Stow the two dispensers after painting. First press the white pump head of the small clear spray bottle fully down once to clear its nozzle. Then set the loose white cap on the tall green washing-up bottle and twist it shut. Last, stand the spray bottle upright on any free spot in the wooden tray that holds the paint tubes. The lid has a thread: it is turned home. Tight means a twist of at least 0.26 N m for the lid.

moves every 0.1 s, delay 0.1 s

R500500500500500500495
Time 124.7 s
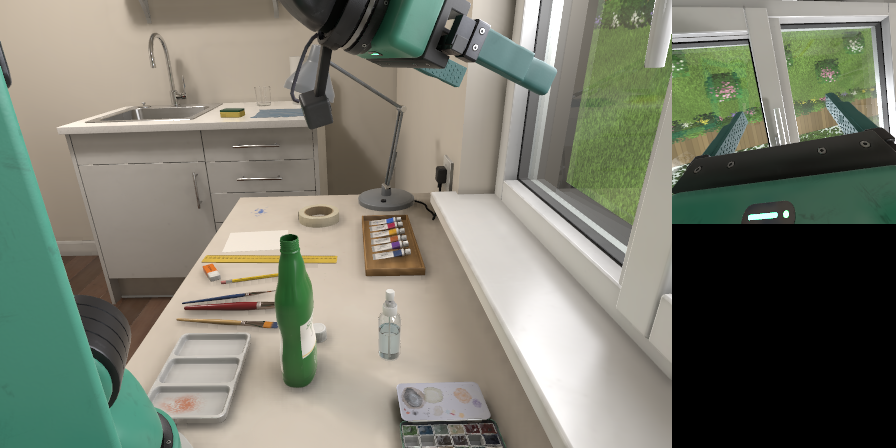C522 R537508351587541526470503595110

R499503502496498500500
R497508504490494499485
R494516509479487498500
R490524513469480497487
R487532517459473496500
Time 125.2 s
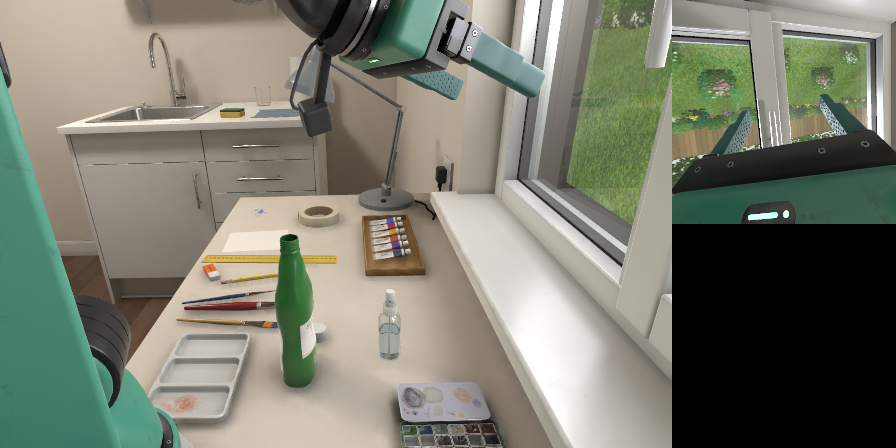C522 R536511353586544527463516591085

R485538520452466494500
R483542522448461493486
R482545524446456491500
R481545524447453490487
R481546525448450490500
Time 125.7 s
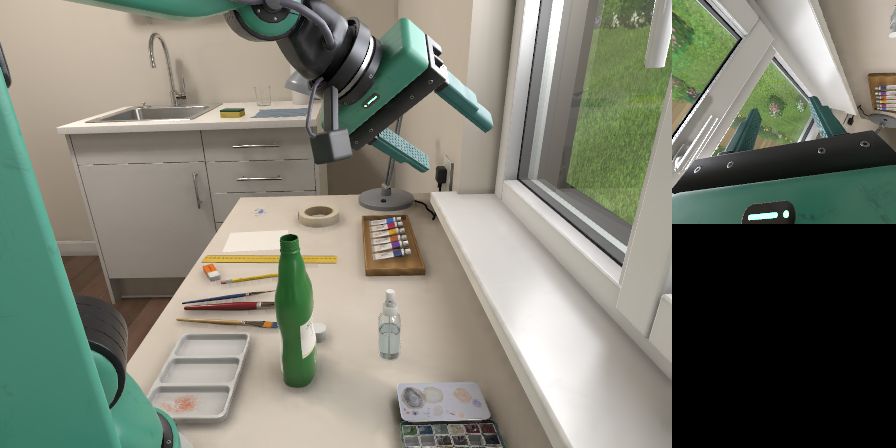C522 R530526361574559532433565535058

R481546524450448490486
R481545524451446489500
R480545524453444489487
R480545524456442489500
R480544523458441489487
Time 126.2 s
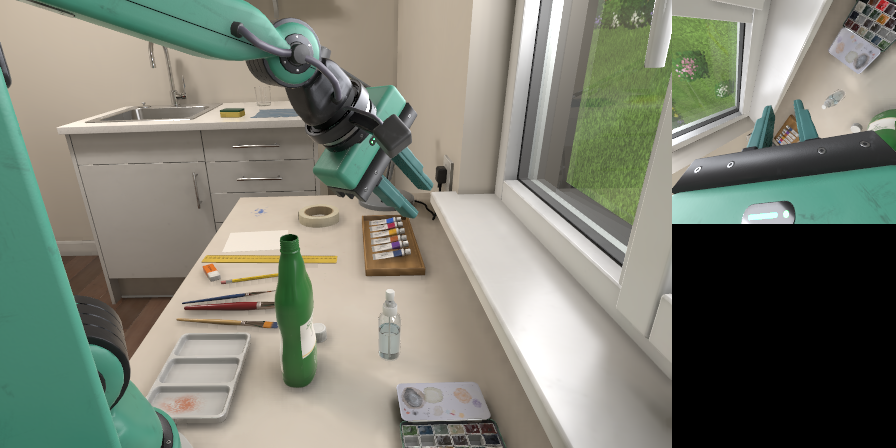C522 R523544371558574534452564440028

R480544523460440489500
R481542522463441490492
R483539520468444491500
R485533517474452493495
R488525514480461494500
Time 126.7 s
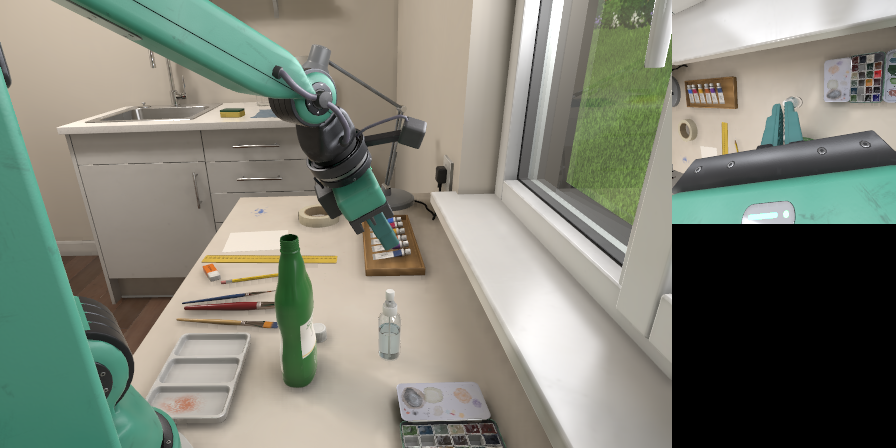C522 R516561379541586531525522406000

R491517510487473496500
R495509506493485498500
hold
hold
hold
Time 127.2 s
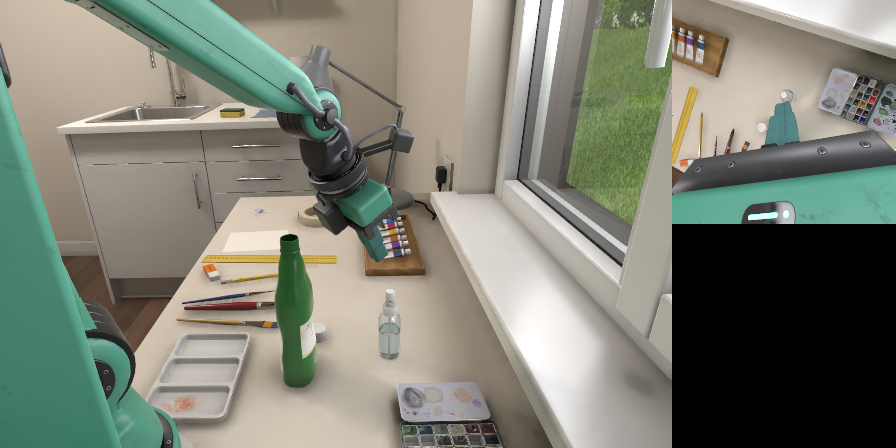C522 R514567382535589529553507416000

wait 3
R504508504
R509518509
R514529515500499500500
R517536518
R513536515
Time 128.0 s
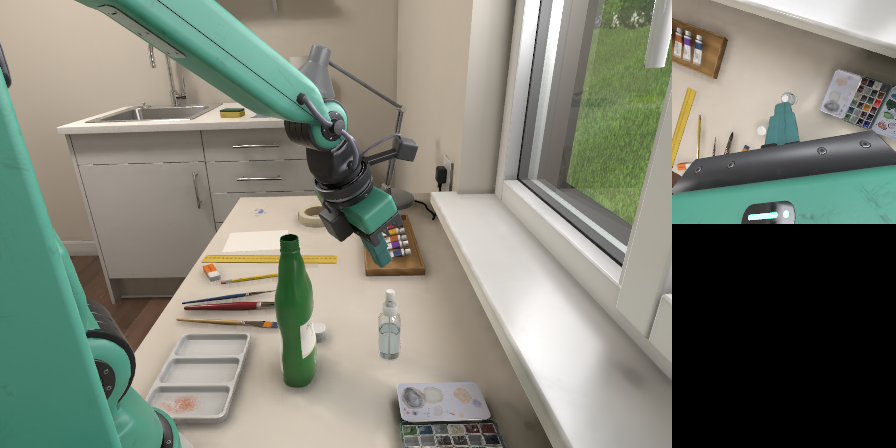C522 R516571385535589529553507416000

R508532509
R503525503500500500500
R500520500
R499517499499500501500
R498516498
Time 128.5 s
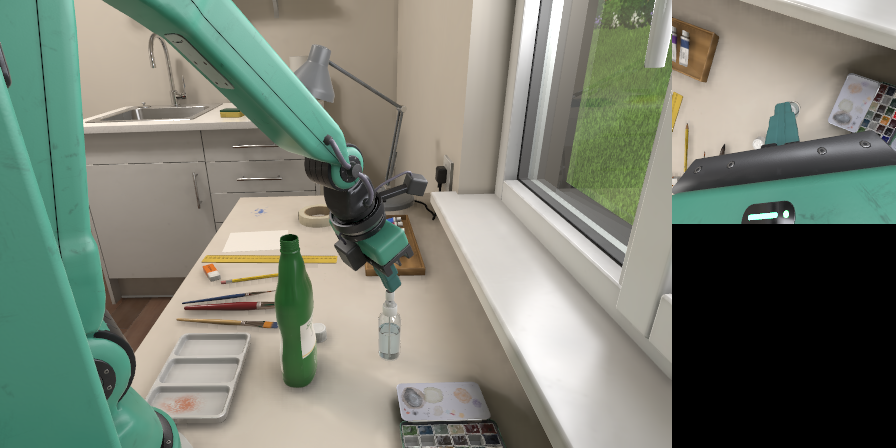C522 R519583388535589529554507416000

R498515498
hold
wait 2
R498505499499500501500
R499498499
R499489499498500503500
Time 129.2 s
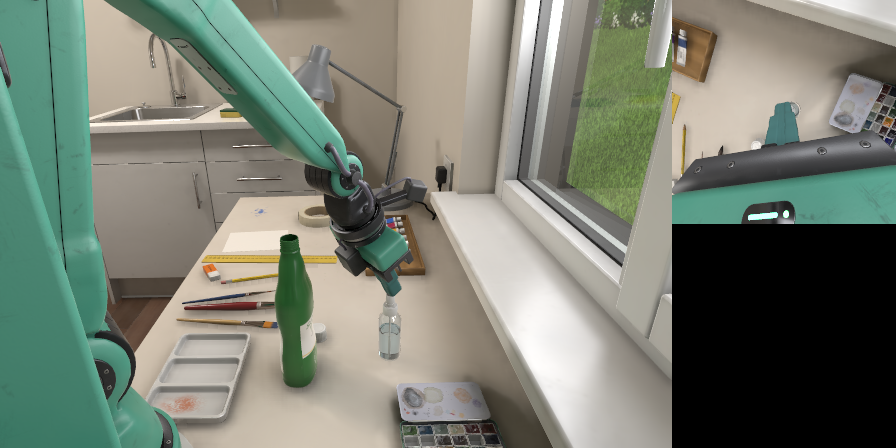C522 R520585388535589530554507416000

R499483499496500505510
R495482501493499508507
R490482504490498511516
R479497508487495514500
R470513513484492516520
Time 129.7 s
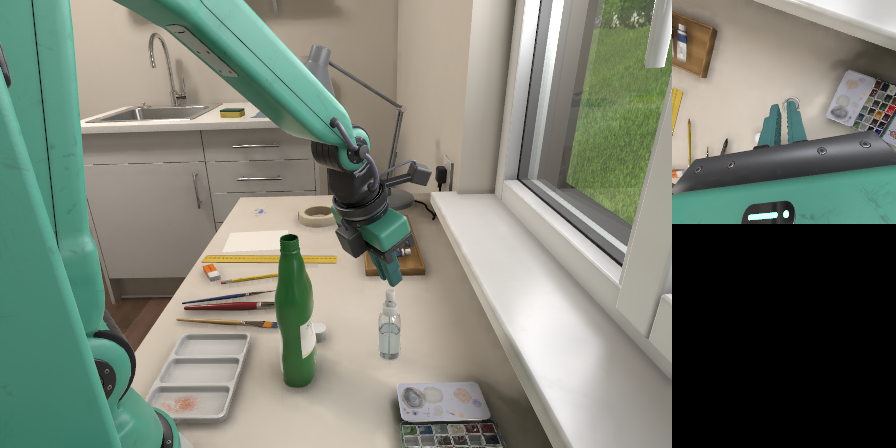C522 R519580388530592525554506416010

R462526516483490517500
R460530518482489516513
R459531518482488516500
R460531517481488515510
R462529516482489513500
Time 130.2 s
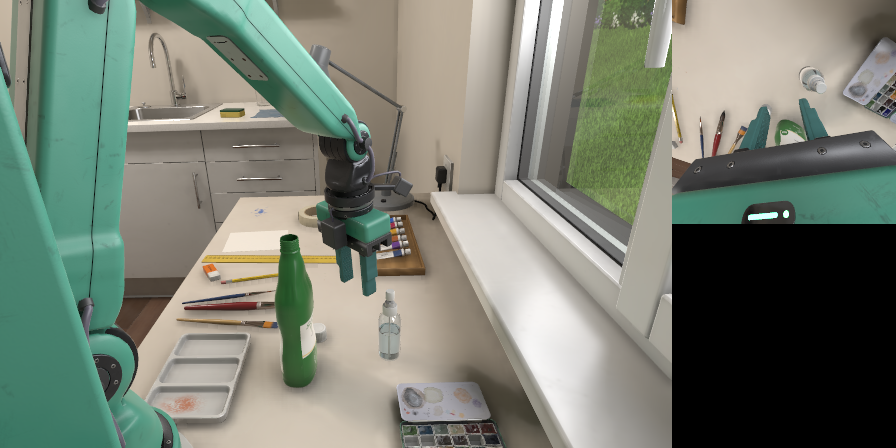C522 R505587395504600504564501423042

R466527514483490512504
R474521511486492509500
R481516508490494506500
R490509504494496504500
hold
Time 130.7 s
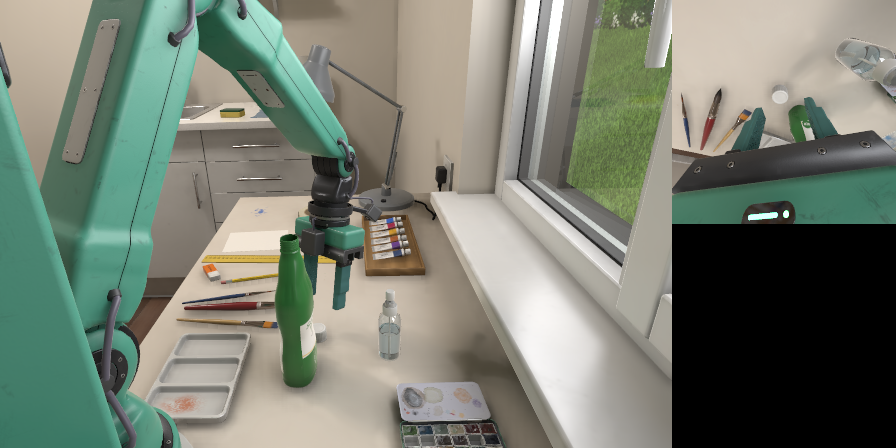C522 R492597401488598482574496432056

hold
R500500500
hold
R500500500
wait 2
R499507499
R498515497500500500497
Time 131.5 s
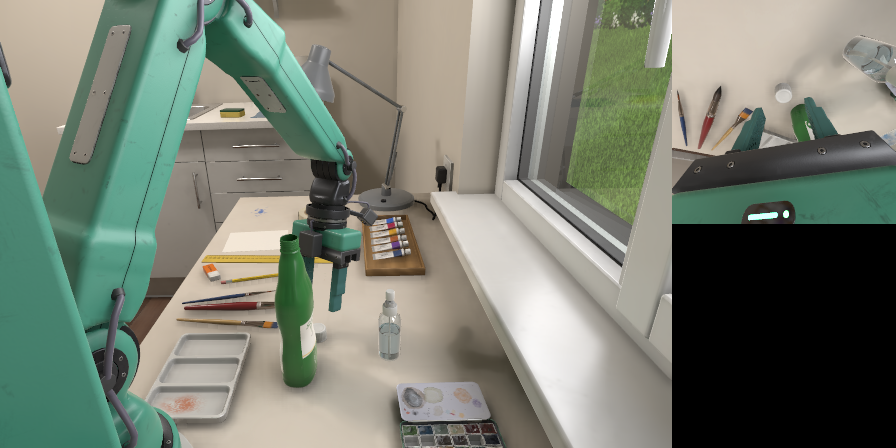C522 R491598401487597479575496434056

R497525495
R496529494
R497529494500500500497
R497525495500500500493
R498518496
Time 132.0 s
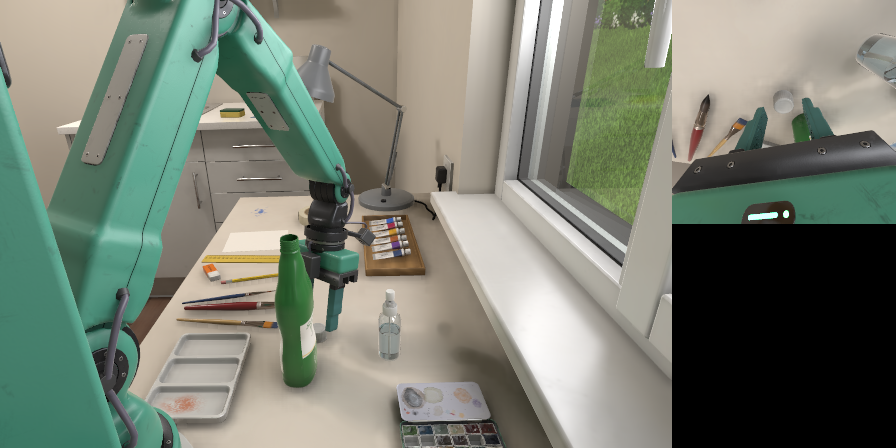C522 R489608399487597479575496434046

R499511498
hold
hold
hold
R500500500500500500480
hold
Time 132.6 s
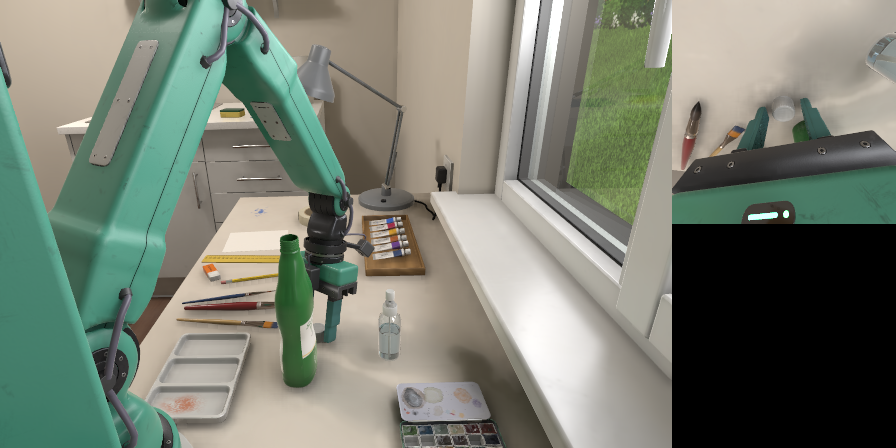C522 R489612399487597479575496434046

hold
hold
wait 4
R502499504
R505499508
R507499512
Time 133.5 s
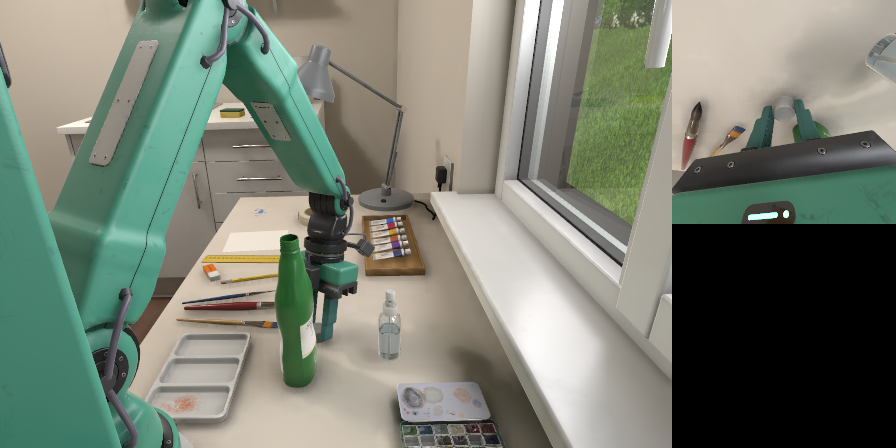C522 R489612399487597479575496434030

R508500514
R506501511
R504501508500500500511
R502500504
hold
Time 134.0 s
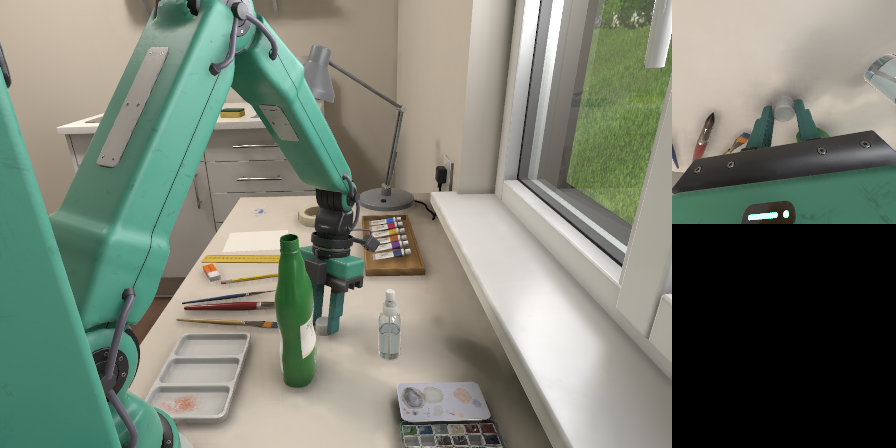C522 R492612403487597479575496434030

R501500501
R500501500501500499500
R500501501506500496500
R500502501512500493500
R501502502516500491500
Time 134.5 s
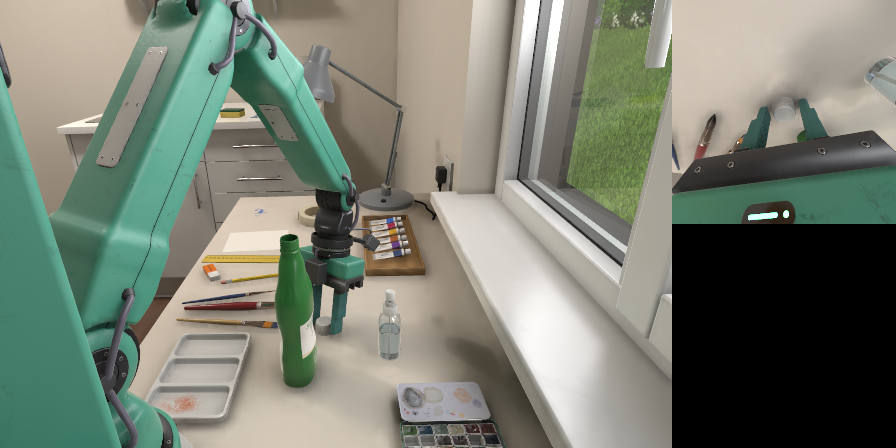C522 R492612404489598482575496434041

R501502501517500490500
R501501501513500492500
hold
hold
hold
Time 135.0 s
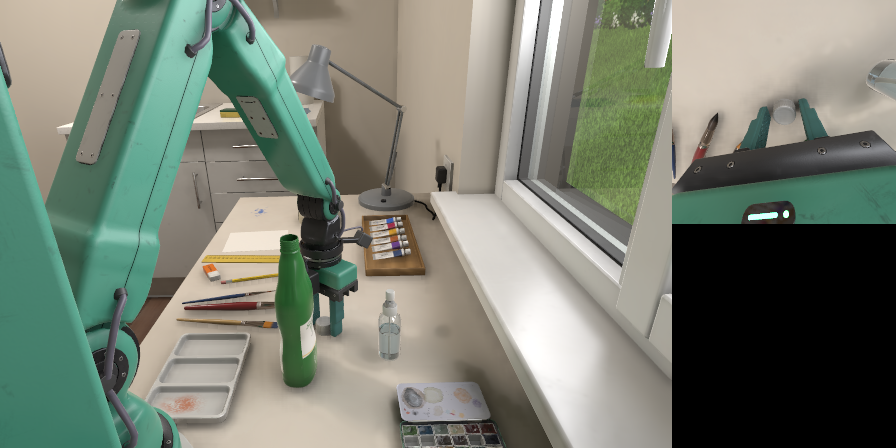C522 R492612404500600500575500433041

hold
R500500500500500500460
hold
hold
hold
hold
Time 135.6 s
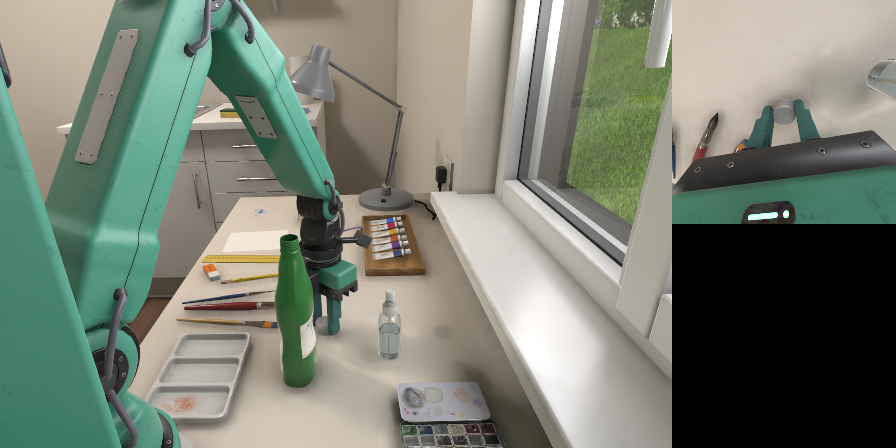C522 R492612404500600500575500433029

hold
R500491500501500500500
R500479501502500499500
R501462501503500498500
R501448501504500498500
R501437501505500497500
R501430501506500497500
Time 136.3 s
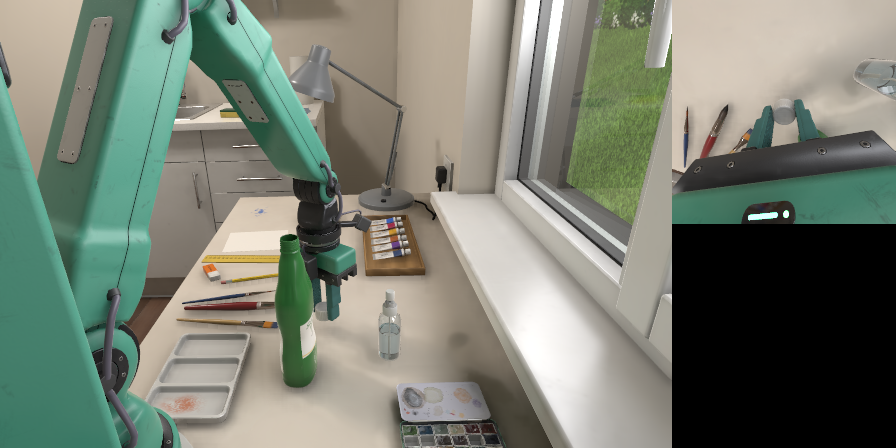C522 R493605404501600502575500433029

R501428501506500497500
R501427501506500497500
R500427499506500497500
R497428494506500497500
R493433483506501496500
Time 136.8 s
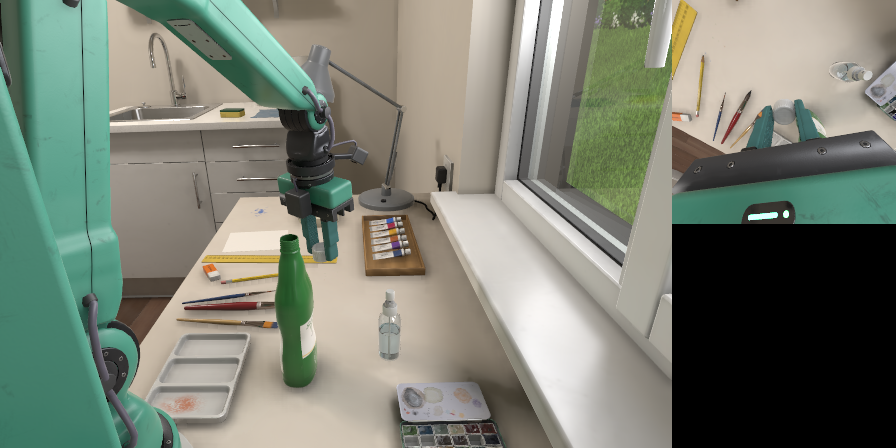C522 R493574405507599511575502433029

R488440470507502496500
R483453456507503496500
R479466446507503496500
R476479441506504496500
R477486442505504497500
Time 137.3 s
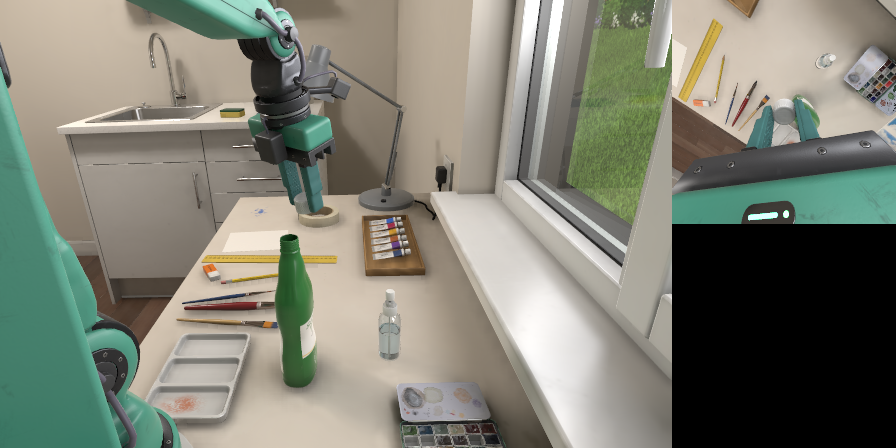C522 R489553395512597519573504432029

R481492451504504498500
R486495462502503498500
R491498476501502499500
R495499486
hold
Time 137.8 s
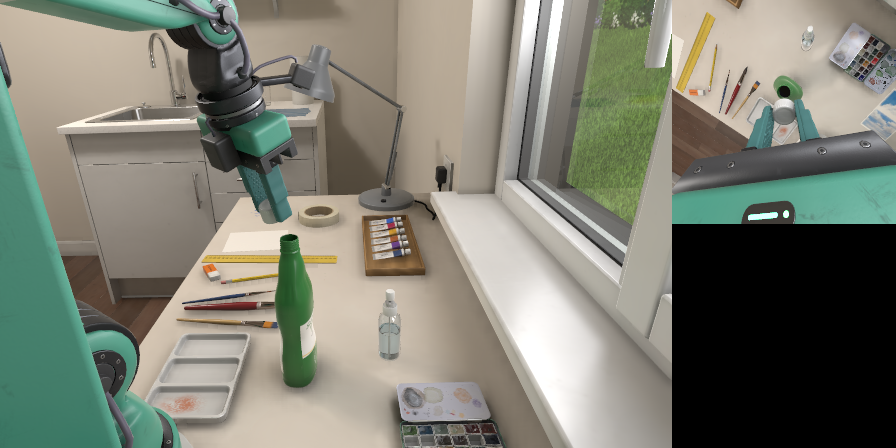C522 R480547376518595525570505429029

hold
hold
hold
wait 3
R504507506
R508515511
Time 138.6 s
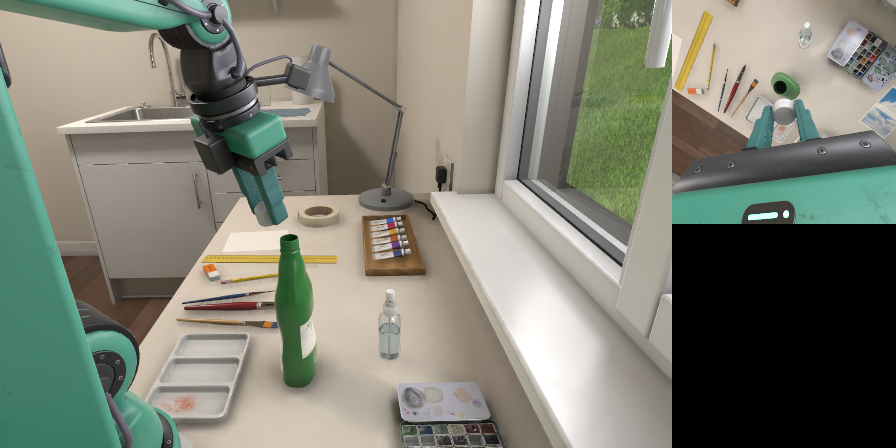C522 R479547373518595525570505429029

R510520514
R509521514
R507517511
R505514508
R504509505
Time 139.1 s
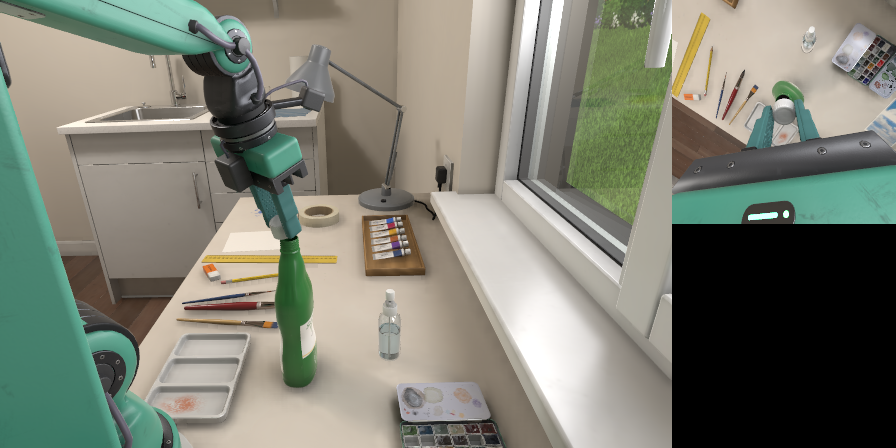C522 R483554378518595524570505429029

R503505504
R503503504
R502503503498500501500
R501503502494500505500
R500504501489500508500
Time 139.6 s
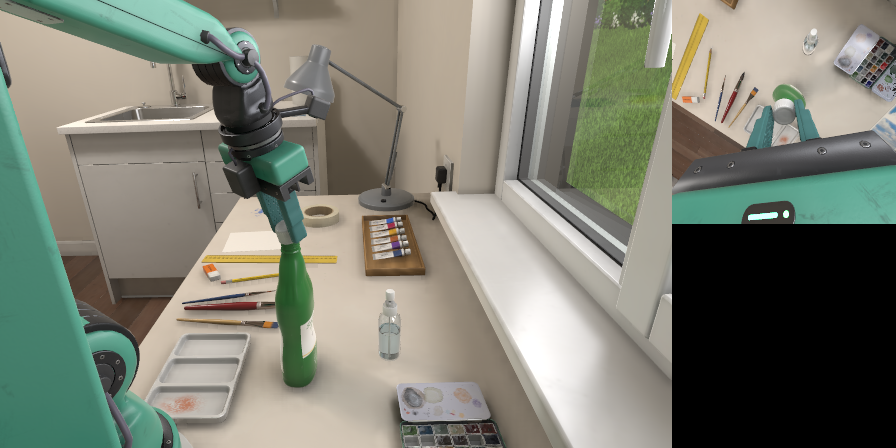C522 R484557380517596524570505428029

R500505500484500511500
R500505500483500512500
R500504500487500509500
R500502500
hold
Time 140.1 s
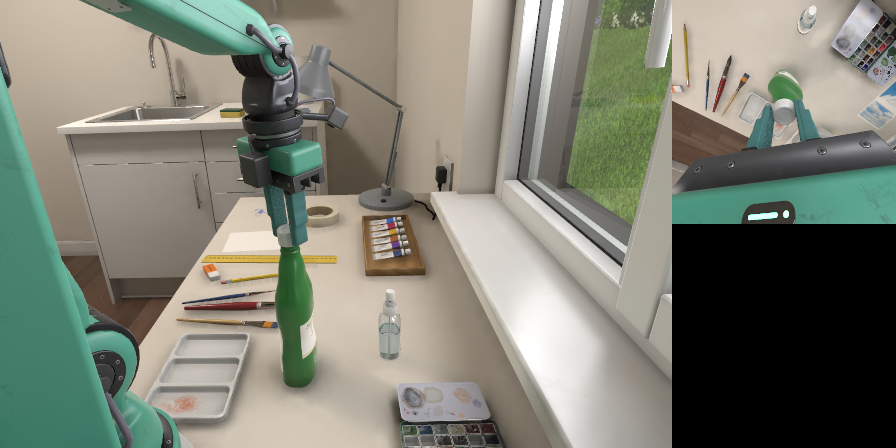C522 R484558380504600505569501428029

hold
hold
R500502500498500502500
R500505499496500503500
R499507499495500503500
R499508499497503502500
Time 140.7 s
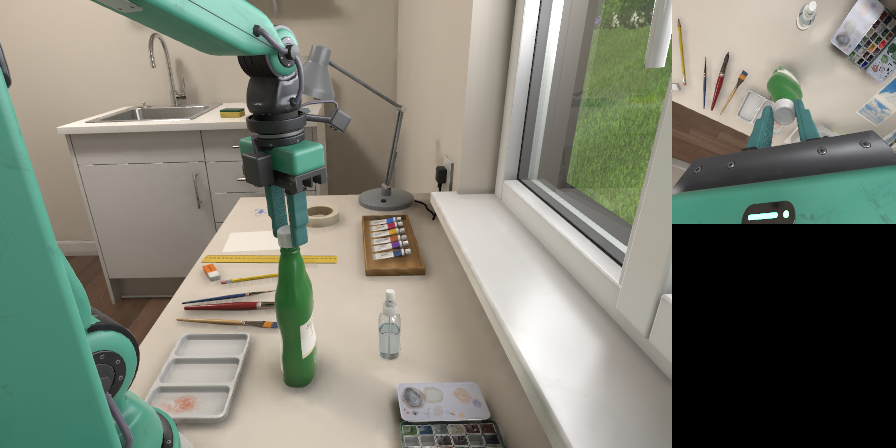C522 R484559380502600503569501428029

R499506499499520501500
R500505499499540501500
R500505498499556500500
R500505498499563500500
R499505498500566500500
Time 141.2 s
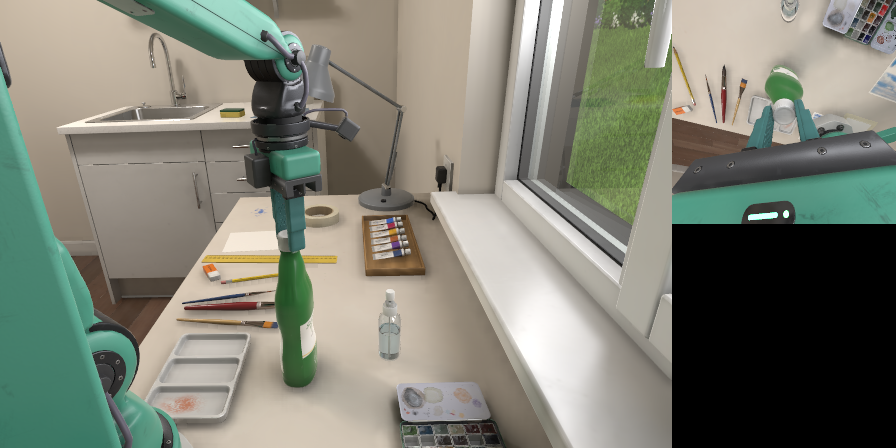C522 R484560380500600500550500413029

R499505497500566500500
R499505498499566500500
R499505498499566500500
R499505498499566500500
R498505498500566500500
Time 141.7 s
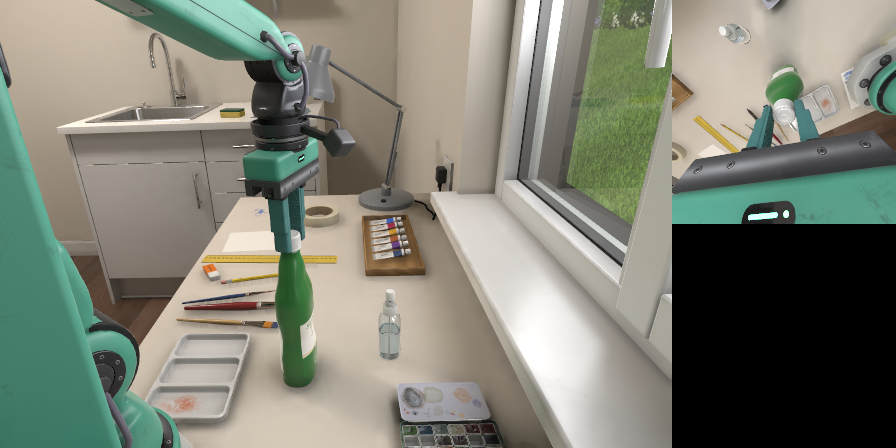C522 R484560379500600500456500410029

R498505498500566500500
R498505498499566500500
R498505498499566500500
R498505499499566500500
R498505499499566500500
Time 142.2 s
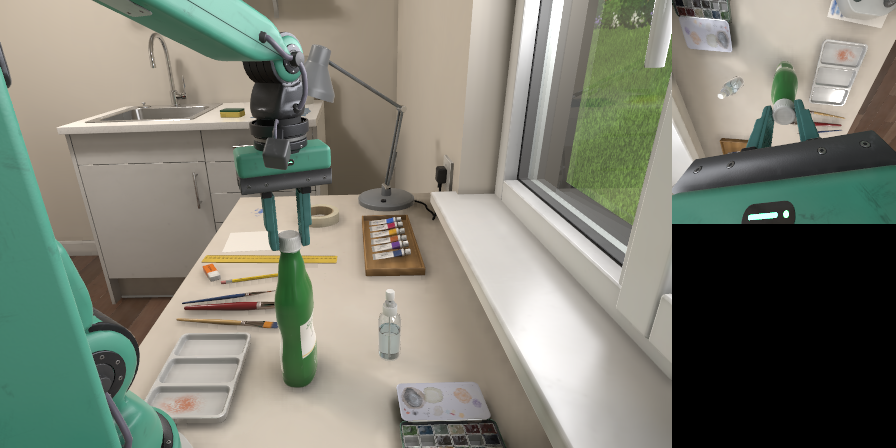C522 R484560379500600500402500479029

R498505499499566500500
R498505499499566500500
R498506499500566500500
R498506499500566500500
R499506500499566500500
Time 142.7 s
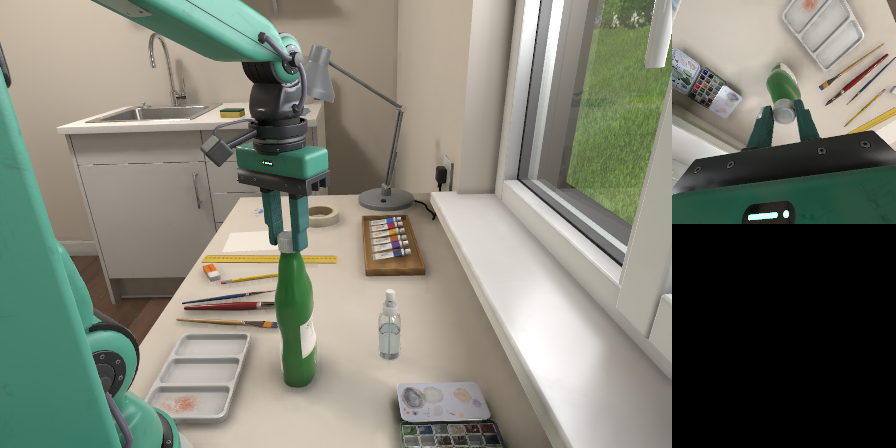C522 R483561379500600500423500563029

R499505500499563500500
R499504500499556500500
R499503500500545500500
R499503500500532500500
R499503499500520500514
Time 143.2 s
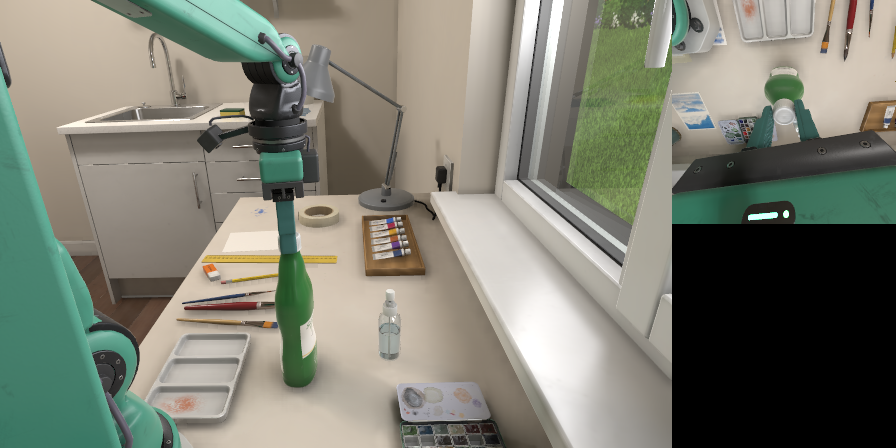C522 R483561379500600500493500600029

hold
hold
hold
R501495500
R502483501
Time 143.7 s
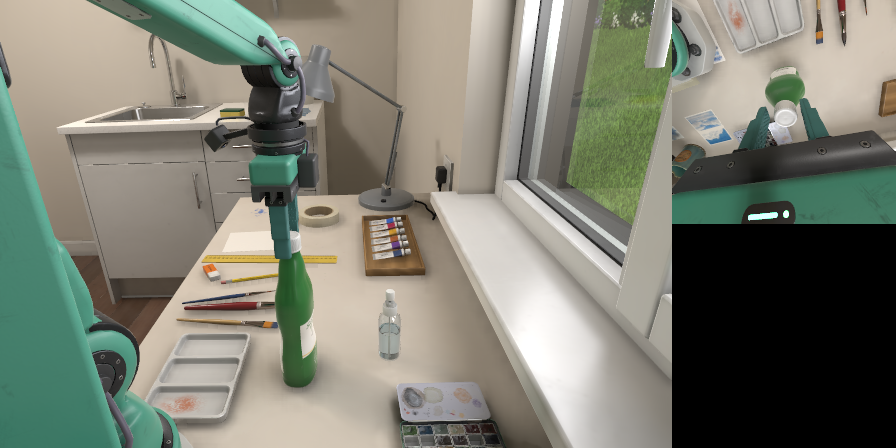C522 R483561379500600500510500599043

R502475501500501500500
R502479501
R501488500500501500472
R500496500500500500500
hold
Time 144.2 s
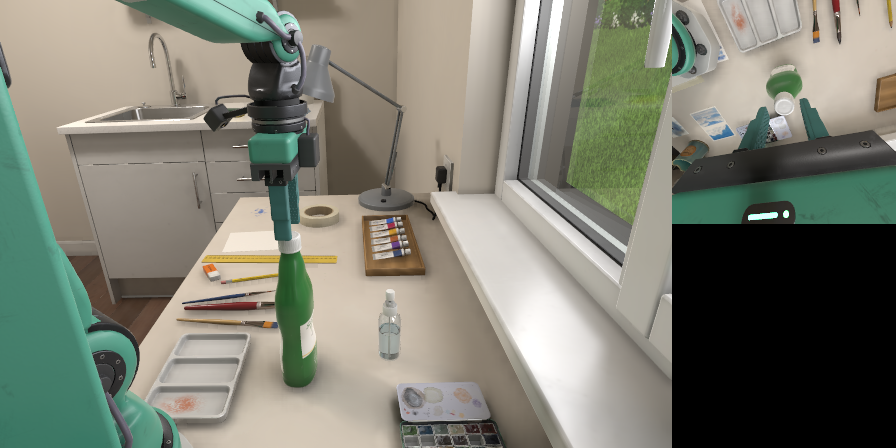C522 R484555379500600500511500599040

hold
R500501500
R500506500
R500510499
R499512499
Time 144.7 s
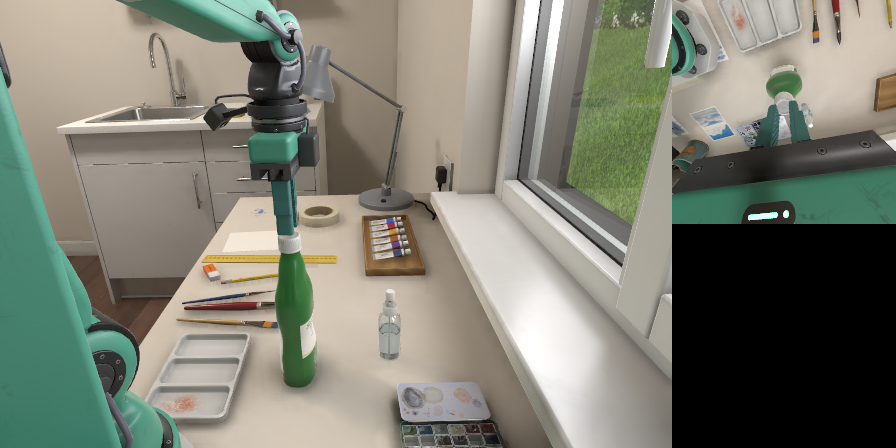C522 R483555379500600500511500599015

R499512498499500500500
R499511498499500501500
R499513498499507501500
R499513498499526501500
R499513498499545501500
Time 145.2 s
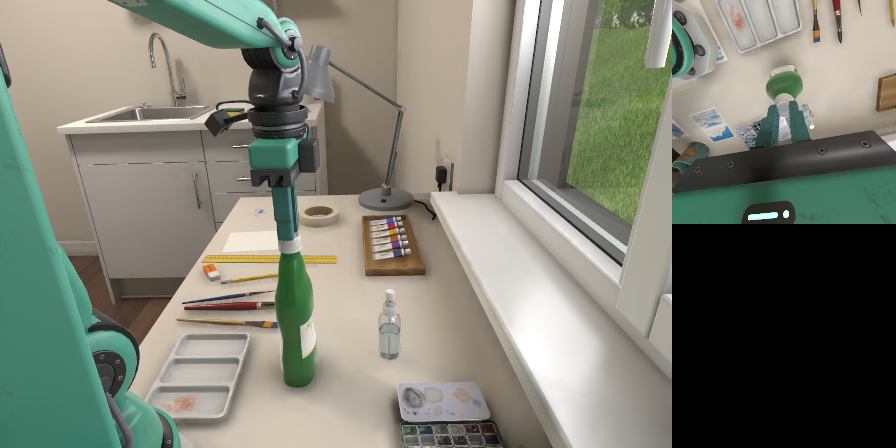C522 R483557379500600500514500599015

R499513498499558501500
R499513498499562501500
R498513497499550501500
R498513497499532501500
hold
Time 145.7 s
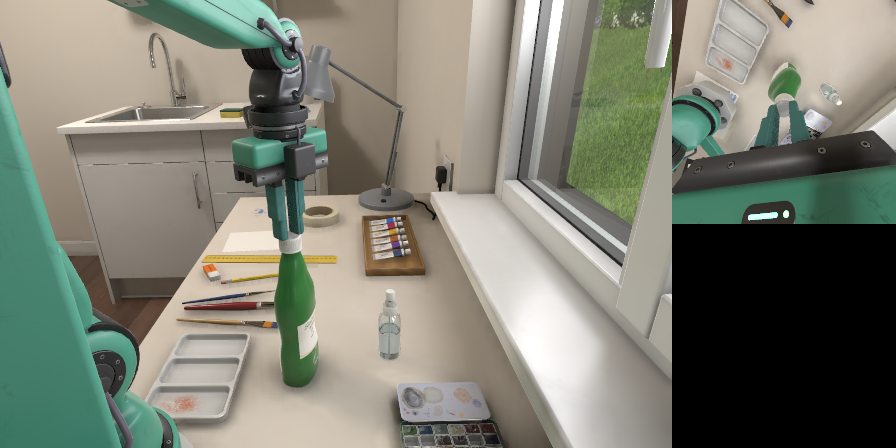C522 R484557379500600500575500566016

hold
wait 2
R499507499
R499501499499501500500
R500493500501506500500
R501484500503512498505
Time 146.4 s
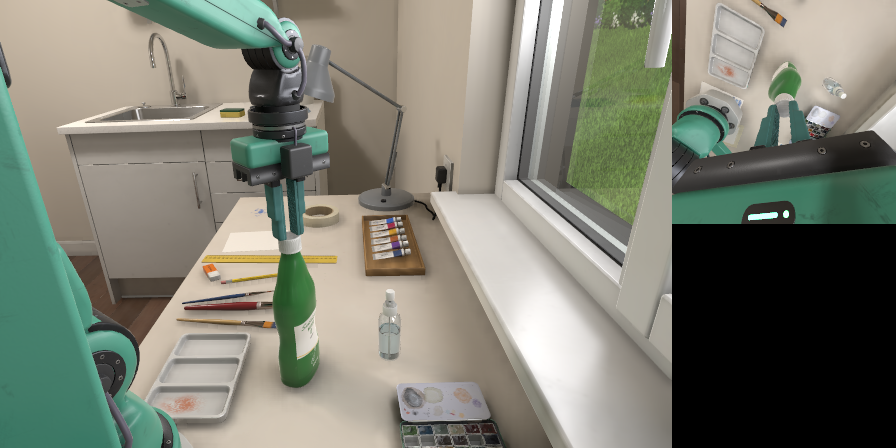C522 R483557379500600500580500560016

R505472502505525497500
R511468502508538497523
R525480503510552497500
R539498502512561497519
R551517503513565498500
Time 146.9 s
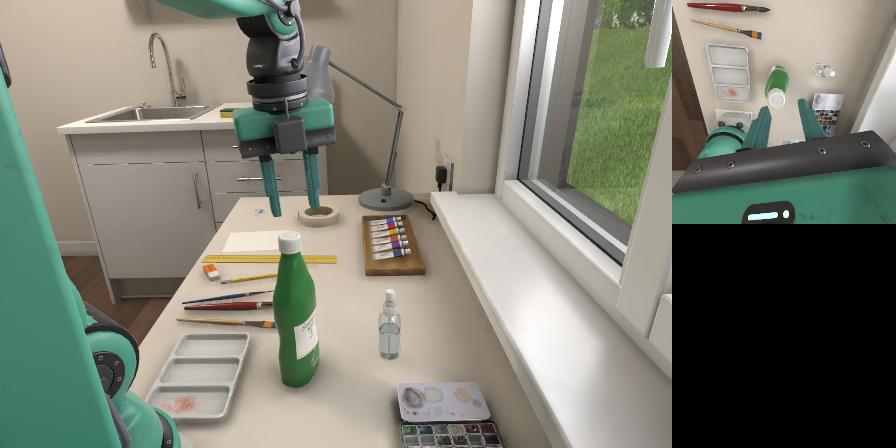C522 R486548380505600506596494528038

R556532503514564498510
R553544505513555499500
R547554506511544499500
R537560508508530499500
R528561508506519500500
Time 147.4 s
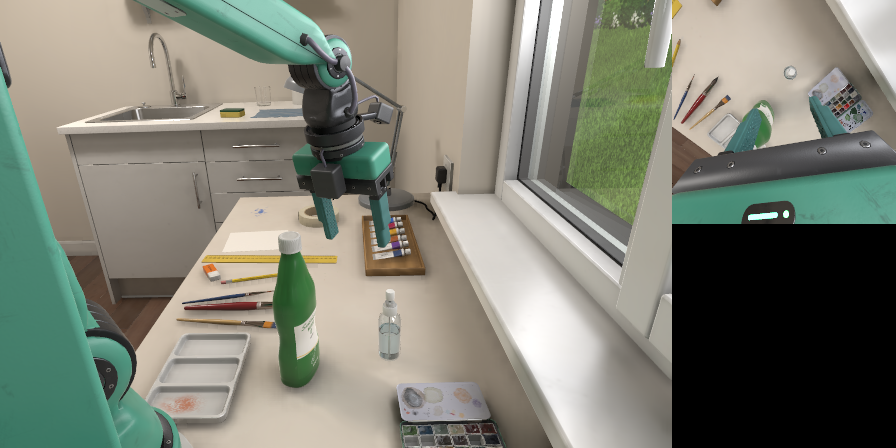C522 R508562382517597515583494444068

R519554508503510499500
R512543506502505500503
R506527504
hold
hold
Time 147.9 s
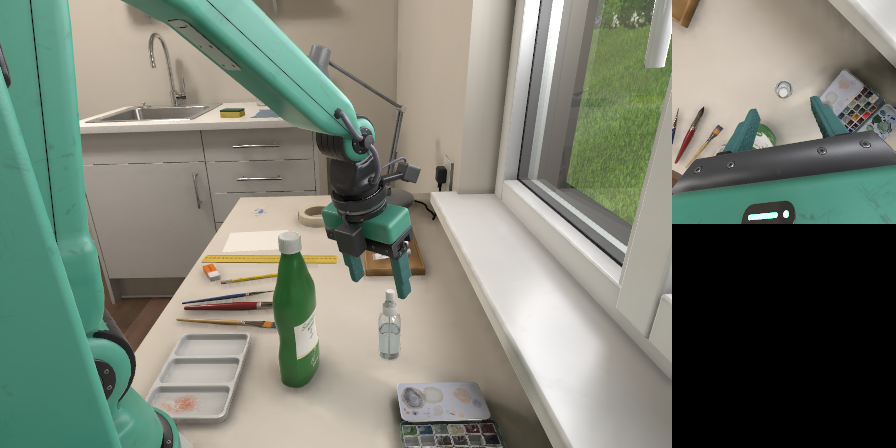C522 R514581384520597517575496434071

hold
hold
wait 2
R502507501500500500497
R504516503500500500493
R507529505
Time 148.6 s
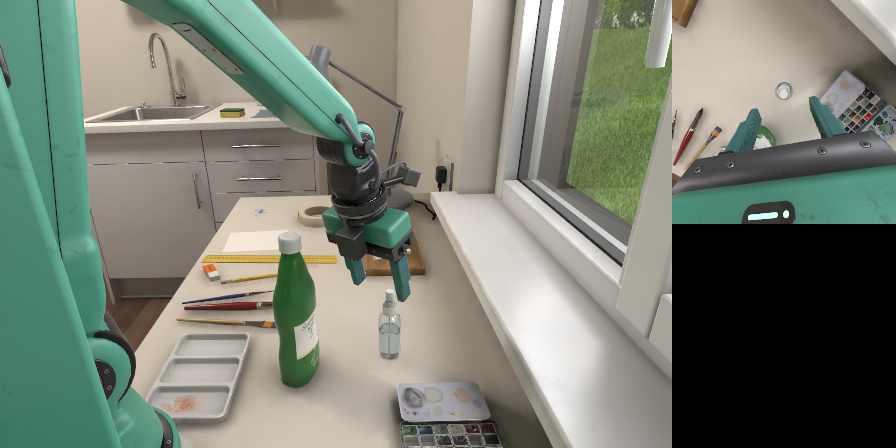C522 R515582384520597517575496434064

R508537507500500500495
R509541507
R508540507500500500497
R507536506
R506529505500500500496
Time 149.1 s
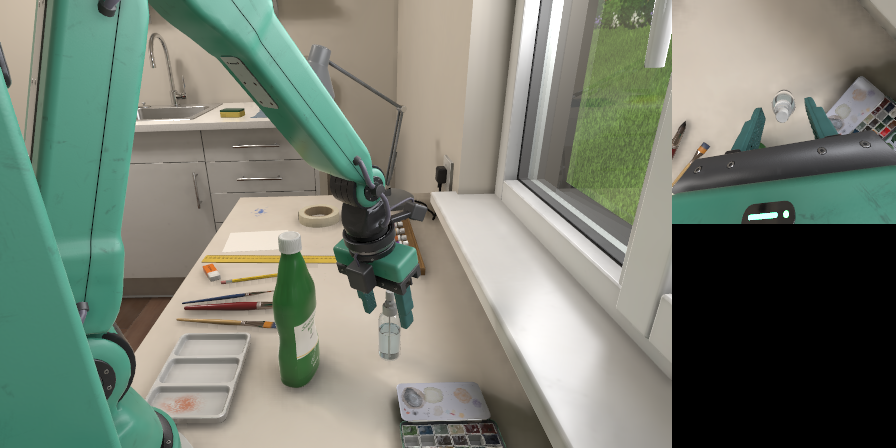C522 R518597387519597516575496434056

R504520504
R503512503
hold
hold
hold
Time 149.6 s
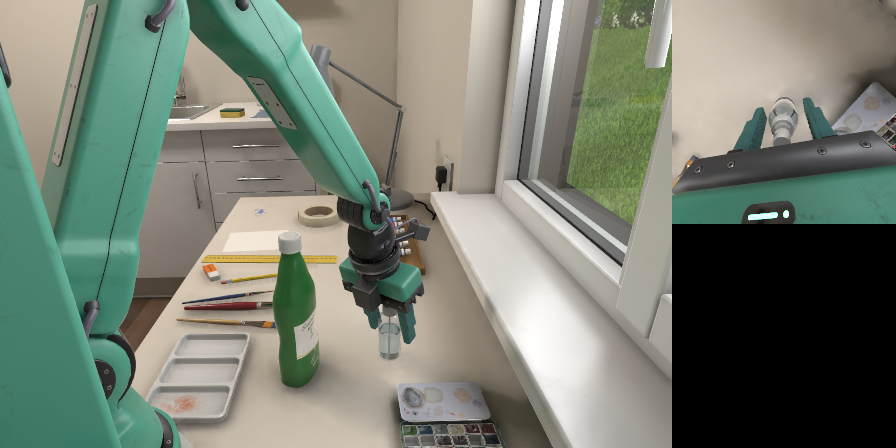C522 R519603388519597516575496434052

R500500500500500500479
hold
hold
hold
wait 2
R500491499
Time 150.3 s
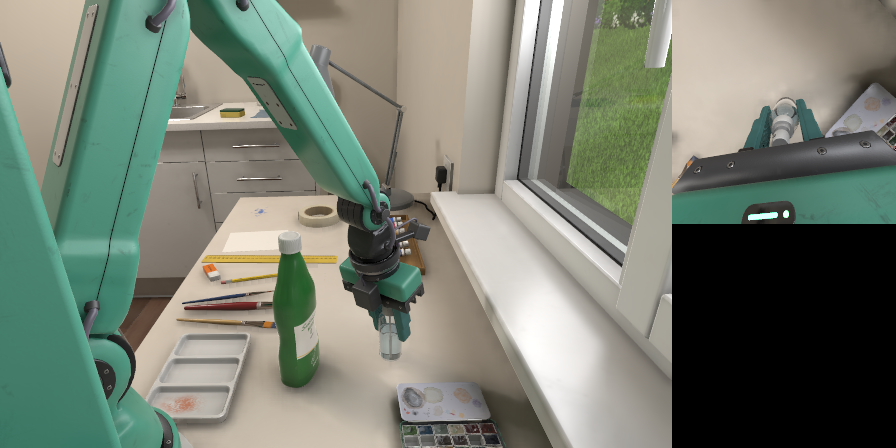C522 R519603388519597516575496434034

R500480501
R501464508500499500500
R502455518500497500500
R503459534500494500500
R505470550500491500500
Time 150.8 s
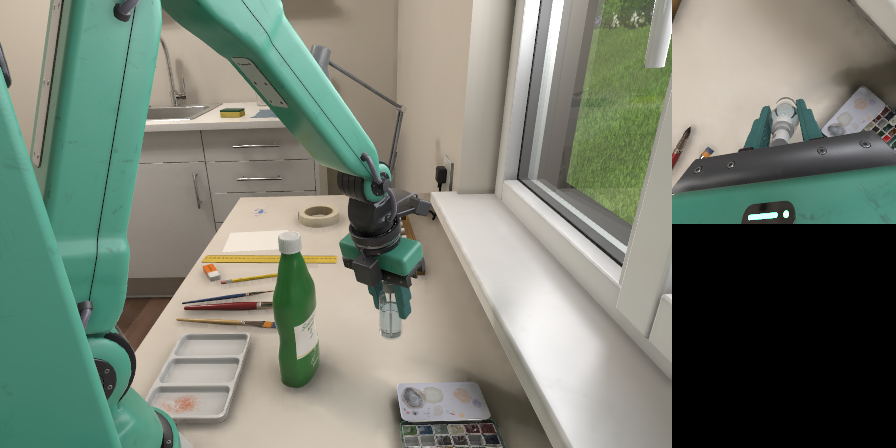C522 R520593391519597517576496435034

R505484562500490500500
R506492569500489500500
R506497571500490500500
R506498571501491500500
R506499571501492499500
